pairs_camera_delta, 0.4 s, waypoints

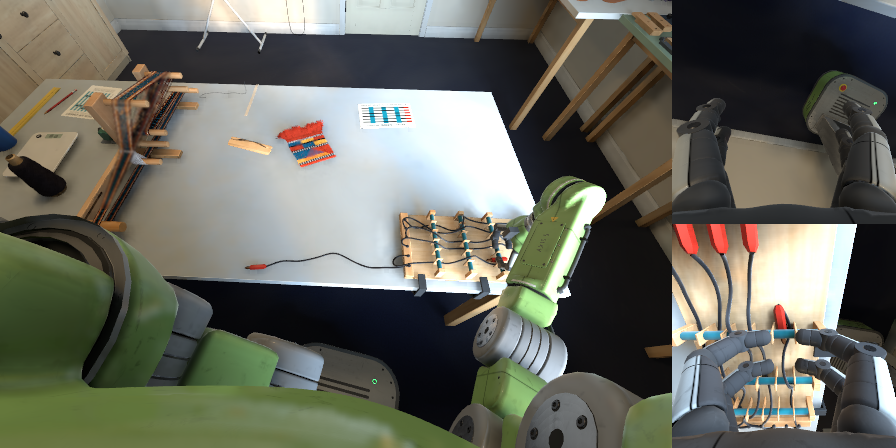R 449 82 736, 0 51 86, -5 86 -51, 23, tips 18 -20 130, 18 19 130, -18 19 131, -18 -19 130. L -470 239 618, 0 51 86, 99 -13 7, 126, tips 18 74 147, 18 -74 147, -18 -74 147, -18 74 147. Base. Camera 1474, 0 -51 -86

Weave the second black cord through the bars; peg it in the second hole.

R: position x=+47 y=+3 z=+1 rotation rx=+0.0 ry=+0.0 rz=+0.0 grip=-1 thumb thumb_x=+0 thumb_y=+0 thumb_z=+0 index index_x=+0 index_y=+0 index_z=+0 middle middle_x=+0 middle_y=+0 middle_z=+0 ring ring_x=+0 ring_y=+0 ring_z=+0 | L: position x=+1 y=+0 z=+0 | base forward=+0 left=+0 turn_left=+0.0
